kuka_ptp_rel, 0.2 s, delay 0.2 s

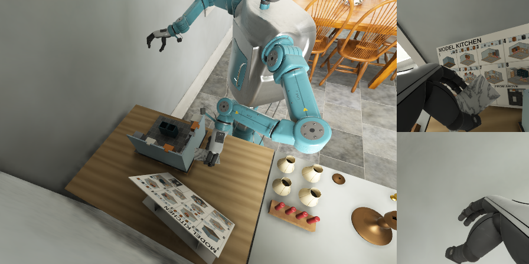R joints 80 76 -94 119 5 -48 90, 546 -362 302, 52 -5 -85, 85 -9 52, 56, tips 15 11 124, 24 82 126, 6 82 125. L joints 20 81 -36 137 27 -98 136, 376 430 242, 34 -1 -94, -21 -97 -7, 53, tips 16 -11 124, 24 -79 125, 6 -79 125. Torso joints 391. Base. Camera 437 764 917, -5 -56 -82, -98 18 -6

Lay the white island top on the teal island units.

R: PTP_REL {A1 0.03, A2 -0.12, A3 0.00, A4 0.01, A5 0.06, A6 -0.14, A7 -0.06}
R: GRIP(56.6)
L: PTP_REL {A1 -0.06, A2 0.10, A3 0.00, A4 -0.13, A5 0.04, A6 0.23, A7 0.01}
L: GRIP(38.1)
SET_base({forward -1.2, left 2.0, turn_left -0.85})
